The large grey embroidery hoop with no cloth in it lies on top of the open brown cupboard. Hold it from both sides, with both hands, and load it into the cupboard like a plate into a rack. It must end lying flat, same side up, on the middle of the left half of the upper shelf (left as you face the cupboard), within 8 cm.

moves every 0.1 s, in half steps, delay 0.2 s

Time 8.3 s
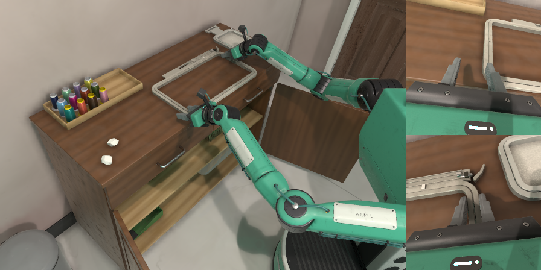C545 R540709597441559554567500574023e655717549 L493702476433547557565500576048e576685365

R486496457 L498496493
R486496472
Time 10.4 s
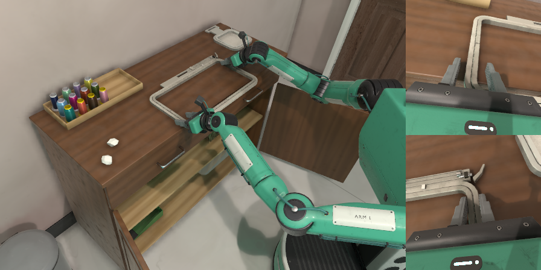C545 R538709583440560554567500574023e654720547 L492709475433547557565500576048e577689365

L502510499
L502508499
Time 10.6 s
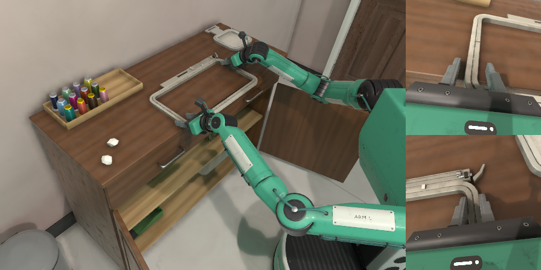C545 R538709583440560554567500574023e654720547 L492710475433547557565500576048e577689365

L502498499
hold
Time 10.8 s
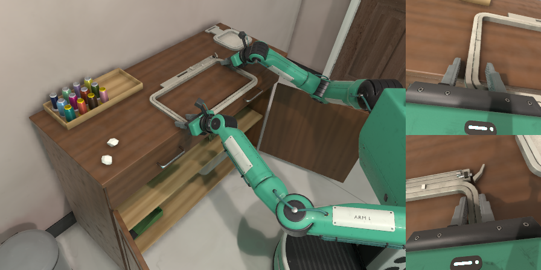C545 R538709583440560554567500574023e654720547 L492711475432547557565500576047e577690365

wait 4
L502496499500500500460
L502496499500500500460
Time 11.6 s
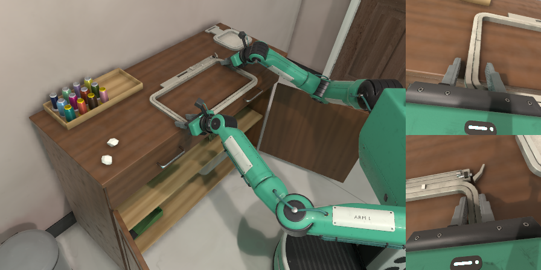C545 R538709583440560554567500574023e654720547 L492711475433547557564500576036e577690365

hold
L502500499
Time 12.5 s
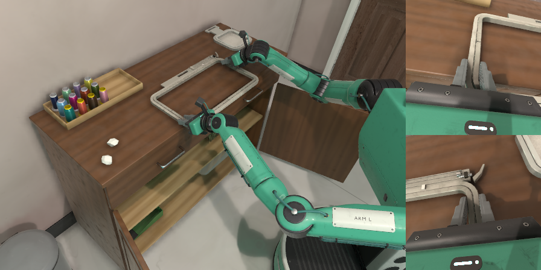C545 R539706582440560553566500575023e654719548 L492708474433548557564500577022e577690363

R526472412495498495500 L534466407495498497500
R520470406e497468520 L531468401497498497500
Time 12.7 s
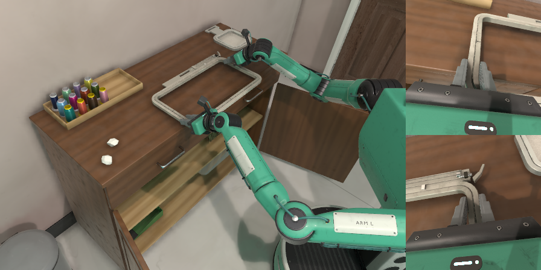C545 R542703577441561553567500575023e654718548 L495704468433549556564500577022e575689356

R514468404498496500500e500438539 L528466398498496500500
R505462406500494500500e490428541 L525462399500494502500
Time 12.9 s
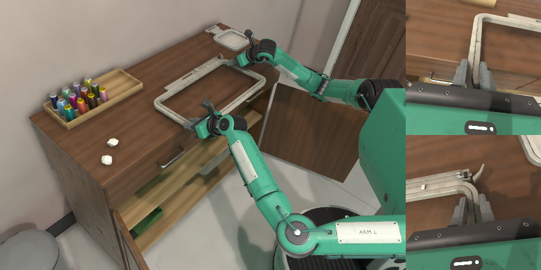C545 R544700567442563552566500575023e653718548 L499701459434551555564500577022e574689346

R496458408501492502500e478422538 L523462399501494502500
R490454409501490502500e468412537 L520458398503492505500
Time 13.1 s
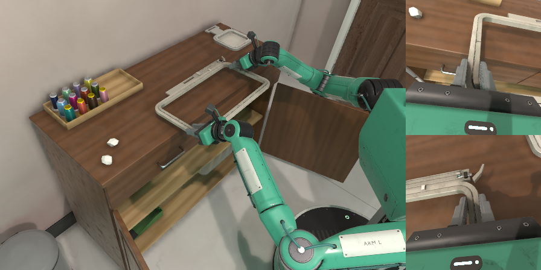C545 R546697557442563551566500575023e654712552 L501697448433552554563500578022e574689336

R488454408501490502500e461402533 L522460398503492505500
R496466408500492500500e455418522 L525466399500492500500
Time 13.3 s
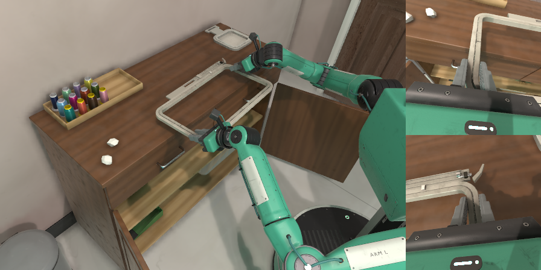C545 R545693547440563550564500577023e651704556 L504693437432551552561500579022e575689326

R509484407497492495500e448452503 L531478401497494497500
R525512407492494490500e455480497 L538498405494496492500
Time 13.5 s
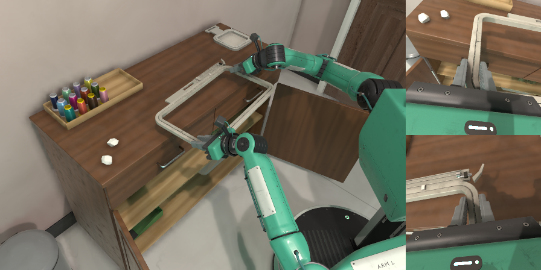C545 R544688538438562548561500579023e647693560 L506689426429550550558500581022e577688316

R539536409489498485500e462482497 L541514409489500487500
R550554416486500482500e472486497 L543526418488502483500
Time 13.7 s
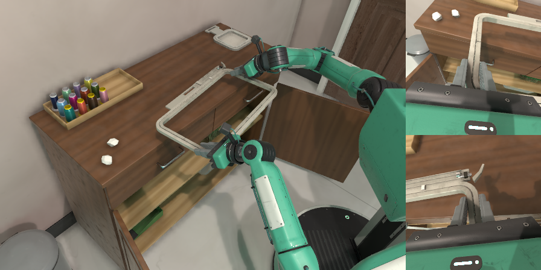C545 R544686528438563546559500580023e642687561 L509687416429551548556500583022e580687307

R554560425486502480500e473500493 L542534430486502480500
R550556440488502483500e479502493 L536532445488502483500
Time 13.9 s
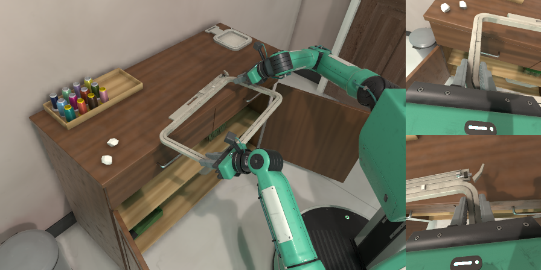C545 R548690518441568544559500581023e638685560 L514689406431556546556501583022e583686299

R543548453489502485500e487508495 L529528458489502487500
R533536467493502488500 L520520470492502490500
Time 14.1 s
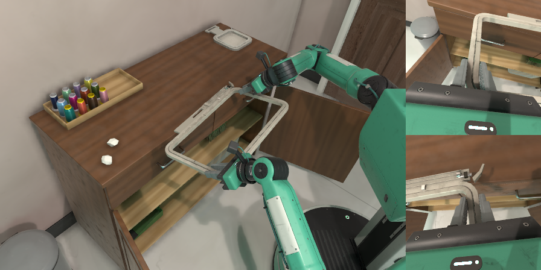C545 R554697510446574541560500580023e635685560 L518692398436563544557500582022e586685293

R522524477494500492500 L514514479495500495500
R513510489497500495500 L507506487497500497500
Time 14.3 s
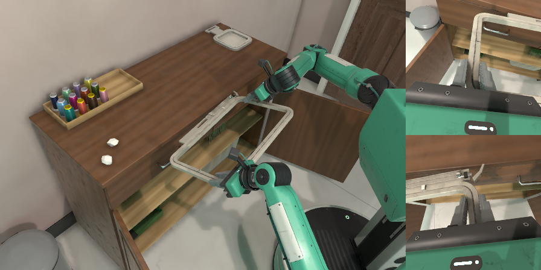C545 R558703505450578538560499580023e634685559 L521696394440568542558500582022e588685290

R505500495
hold
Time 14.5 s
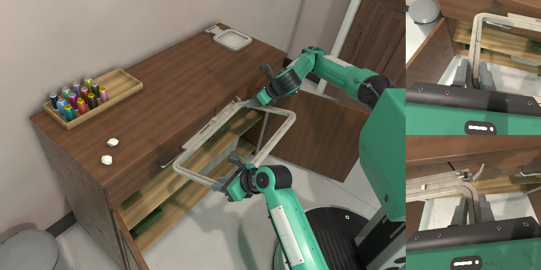C545 R560706503453580536560500580023e634686559 L523698392443571541558500581022e589684288

hold
hold
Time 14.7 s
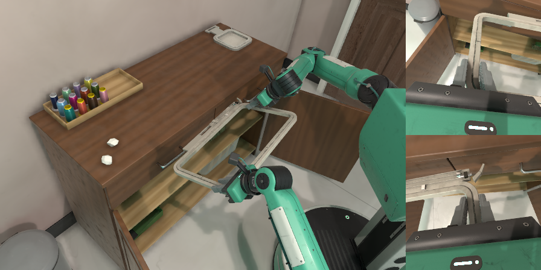C545 R561706502453581536561499580023e633687558 L523698391443572541558500581022e589684288

R502500499 L502500499
R502506499e498510500 L502506499e500506498
R502514500e498518500 L502514499e499514498
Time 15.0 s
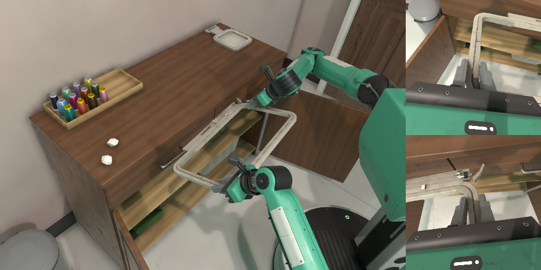C545 R561706502453581536560499580023e633687558 L523698391443572540558500581022e589684288

R502520499e496528499 L502520499500500502500e498522500
R502524499e496534499 L502526499e500530500
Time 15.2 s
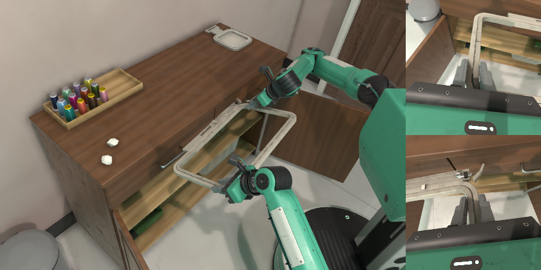C545 R561707502453581536560499580023e633688559 L523699391443572540558500581022e589685288

R502530499e496538499 L503532497e500536500
R502538499e498544500 L503538497e500542500
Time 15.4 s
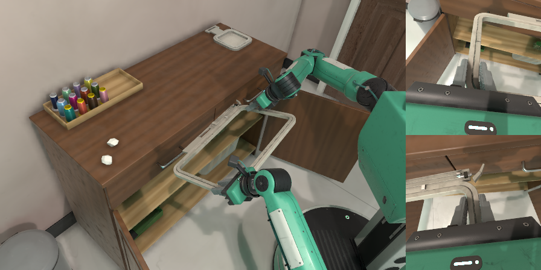C545 R561710502453581536560500580023e633690559 L523701391443572540558500581022e589687288

R502544499e499546498 L500544498e500544500
R502546499e500544498 L500546498e502544500
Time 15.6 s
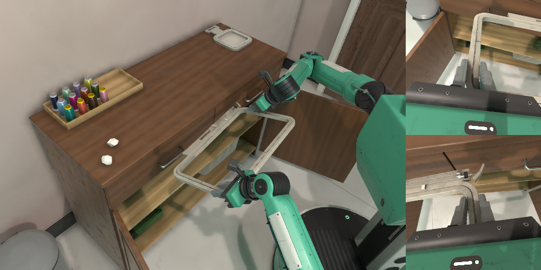C545 R561714502453581536560499580023e633694559 L523705391443572540558500582022e589691288

R502540499e500540500 L502540499e502540500
R502530500e498538500 L502532499e500536500
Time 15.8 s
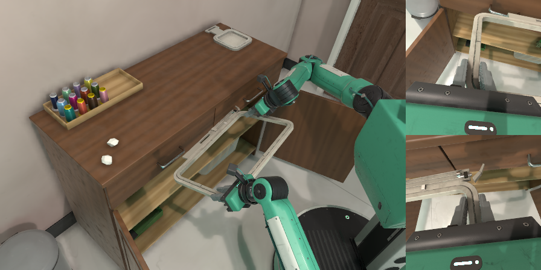C545 R561719502453581536560500580023e633698559 L523710391443572540558500581022e589696288

R502530500e496540499 L502530499e500536500
R502534499e496540499 L500534498e500538500
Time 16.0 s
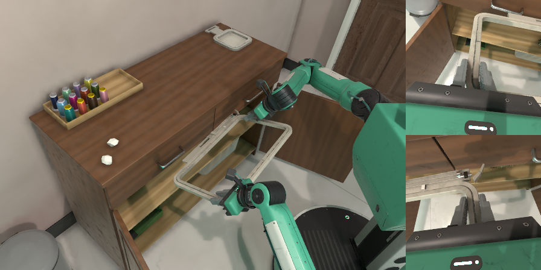C545 R561724502453581536560500580023e634702559 L523715391443572540558500581022e589700288

R502536499e496540499 L500536498e500540500
R502534499e496542499 L503536497e500540500
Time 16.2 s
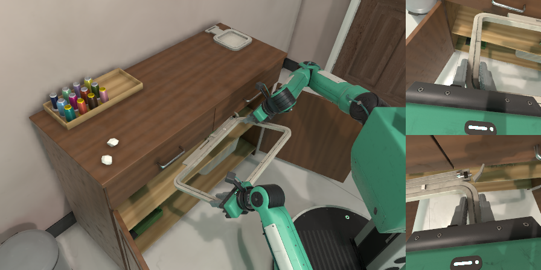C545 R561727502453581536560499580023e634706559 L523719391443572540558500582022e589704288

R502536499e497544497 L503536497e500540500
R502536499e499542498 L500536498e500538500
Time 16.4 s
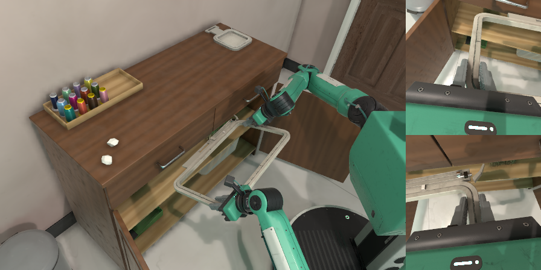C545 R561731502453581536560499580023e634710559 L523723391443572540558500581022e589708288

R502532500e498538500 L500532498e500536500
R502530500e496538499 L502532499e500536500
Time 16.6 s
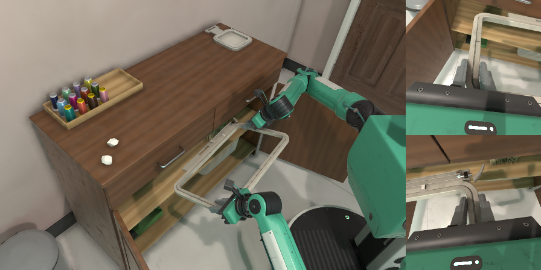C545 R561736502453581536560499580023e634715559 L523727391443572540558500582022e589712288

R502532499e496540499 L502532499e500538500
R502536499e498540500 L500534498e500538500
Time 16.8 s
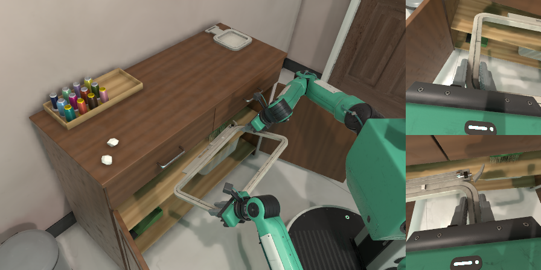C545 R561740502453581536560499580023e634718559 L523731391443572540558500581022e589716288

R502536499e498542500 L500536498e500538500
R502536500e498542500 L502536499500500502500e500540500
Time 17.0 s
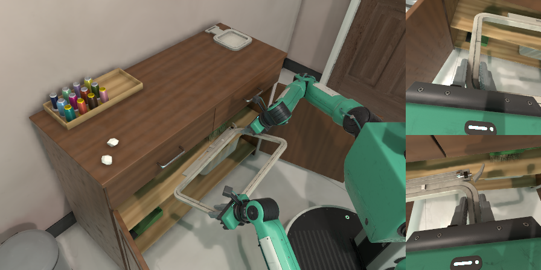C545 R561744502453581536560499580023e634722559 L523735391443572540558500581022e589720288

R502536500e496544499 L503536497e500540500
R502540499e496546499 L500540498e500544500
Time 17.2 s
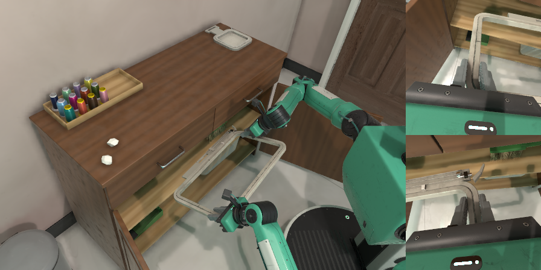C545 R561748502453581536560500580023e634727559 L523739391443572540558500581022e589724288

R502540499e497548497 L500540498e500544500
R502536500e499544498 L500538498e500542500
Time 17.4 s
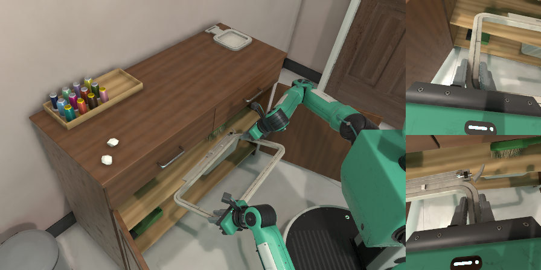C545 R561752502453581536560500580023e634731559 L523744391443571540558500582022e589729288

R502532500e496540499 L502532499e500538500
R502536499e496542499 L503536497e500540500
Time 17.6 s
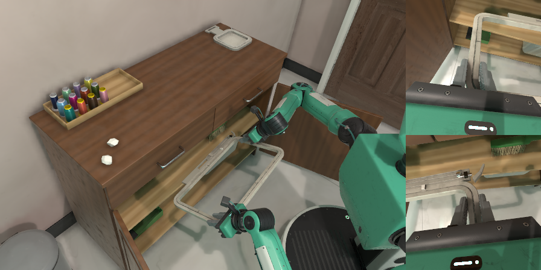C545 R561757502453581536560500580023e634736559 L523748391443572540558500581022e589733288

R502538499e498544500 L501538496e500542500
R502538500e497544497 L500538498e500542500
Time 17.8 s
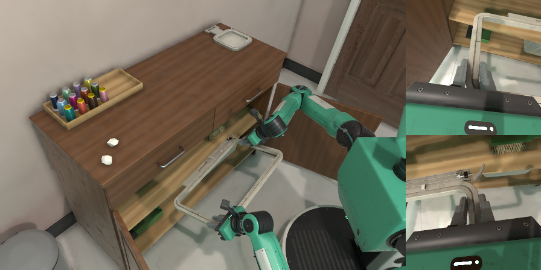C545 R561761502453581536560499580023e634740559 L523752391443571540558500581022e589738288

R502536500e496544499 L500536498e500540500
R502538500e498546500 L500538498e500542500
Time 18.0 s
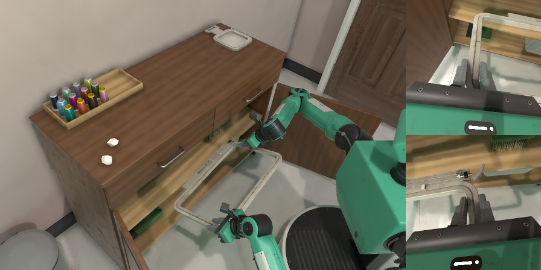C545 R561765502453581536560500580023e634744559 L523757391443571540558500581022e589742288

R502540500e499546498 L500540498e500544500
R502538500e498542500 L500538498e500542500
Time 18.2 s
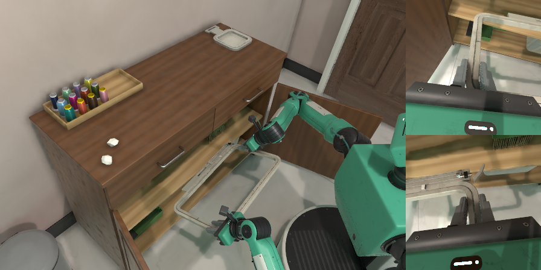C545 R561770502453581536560500580023e634749559 L523761391443571540558500581022e589746288

R502538500e496542499 L503538497e500542498
R502540499e496546499 L501542496e500544498
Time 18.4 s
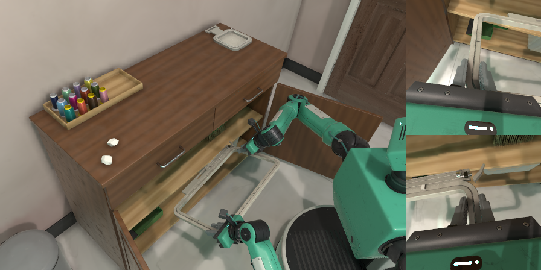C545 R561774502453581536560500580023e634754559 L523766391443571540558500581022e589751288

R502544499e499550498 L500544498e500546500
R502540500e499546498 L500540498e500544500
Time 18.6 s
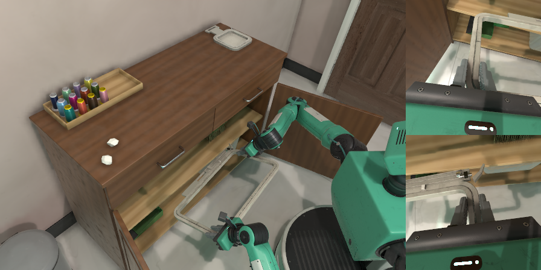C545 R561779502453581536560500580023e634758559 L523770391443571540558500581022e589756288

R502538500e498542500 L502538499e500542500
R502538500e498544500 L500538498e500542500
